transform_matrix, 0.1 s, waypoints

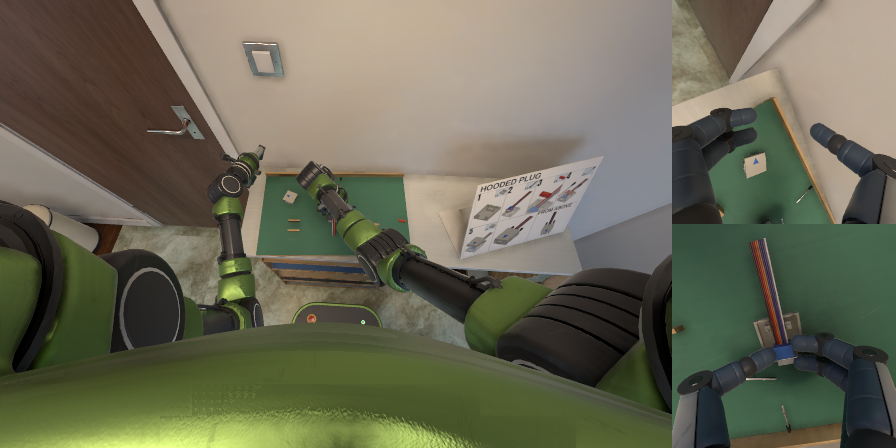R 510 36 20, -1 2 -100, 7 100 2, 15, tips 0 -16 130, 12 15 131, -12 17 131. L 609 314 153, 58 10 -81, 76 -45 48, 53, tips 0 35 133, 12 -35 134, -12 -35 134. Camera 92 5 899, 39 2 -92, 6 -100 0
right matrix: -0.997 0.071 -0.012 0.510 0.071 0.997 0.023 0.036 0.014 0.022 -1.000 0.020; gripper: 0.015; thumb: 0.000 -0.016 0.130; index: 0.012 0.015 0.131; middle: -0.012 0.017 0.131
left matrix: 0.314 0.755 0.575 0.609 0.888 -0.448 0.103 0.314 0.336 0.478 -0.812 0.153; gripper: 0.053; thumb: 0.000 0.035 0.133; index: 0.012 -0.035 0.134; middle: -0.012 -0.035 0.134

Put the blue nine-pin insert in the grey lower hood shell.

right matrix: -0.997 0.071 -0.018 0.509 0.071 0.997 0.015 0.036 0.019 0.014 -1.000 0.021; gripper: 0.001; thumb: 0.000 -0.014 0.128; index: 0.012 0.014 0.130; middle: -0.012 0.014 0.129
left matrix: 0.314 0.756 0.575 0.609 0.888 -0.448 0.103 0.314 0.336 0.478 -0.812 0.153; thumb: 0.000 0.036 0.132
